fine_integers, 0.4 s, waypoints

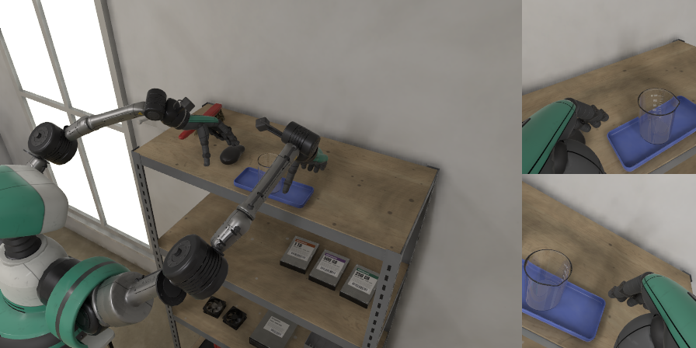R 485 -456 1517, 2 20 -98, 100 0 2, 96, tips 15 -12 123, 21 102 125, 4 106 126, -12 106 122, -28 104 103. L 479 -223 1519, 0 -47 -88, -99 12 -7, 96, tips 15 12 123, 21 -106 124, 4 -106 126, -12 -107 122, -28 -103 103. Camera -295 -822 2150, 69 42 -59, 52 -86 0
48548,-45562,151692,-21211,-21210,-2384,9600,1520,-1192,12304,2070,10164,12550,411,10576,12576,-1242,10634,12195,-2769,10379,10253,47874,-22313,151891,18213,-20911,5255,9600,1515,1202,12277,2106,-10581,12418,421,-10605,12564,-1229,-10682,12159,-2755,-10312,10290

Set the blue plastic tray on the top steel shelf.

done
